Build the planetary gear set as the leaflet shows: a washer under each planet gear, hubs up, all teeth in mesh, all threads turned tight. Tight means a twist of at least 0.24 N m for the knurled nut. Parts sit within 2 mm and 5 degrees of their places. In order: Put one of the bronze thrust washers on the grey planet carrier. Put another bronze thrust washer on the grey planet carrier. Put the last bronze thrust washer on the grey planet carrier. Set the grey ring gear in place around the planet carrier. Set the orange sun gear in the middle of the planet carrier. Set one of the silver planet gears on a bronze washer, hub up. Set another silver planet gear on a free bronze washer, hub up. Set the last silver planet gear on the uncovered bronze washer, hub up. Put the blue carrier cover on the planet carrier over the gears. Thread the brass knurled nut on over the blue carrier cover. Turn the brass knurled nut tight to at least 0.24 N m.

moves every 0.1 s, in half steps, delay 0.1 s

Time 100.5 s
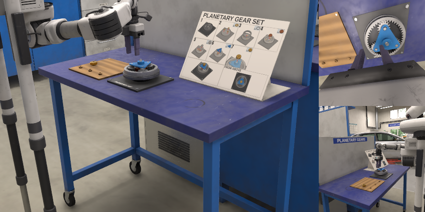C522 R465613681500600500569500427044e453565590

R426514579
R426514579
R426514579
R424514579
R424514579
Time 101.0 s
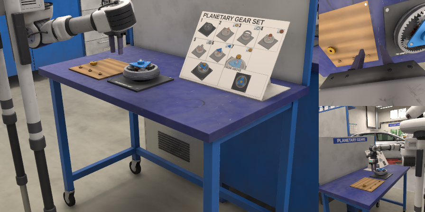C522 R446617701500600500569500427044e464561610

R426514579
R428512580
R426512579
R426514579
R429518574502500500500
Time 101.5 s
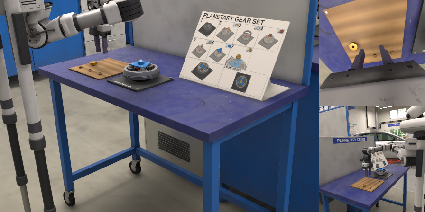C522 R426620720500600499569499427044e469559639

R437524565
R459530544
R480534522
R497524505
R500510500
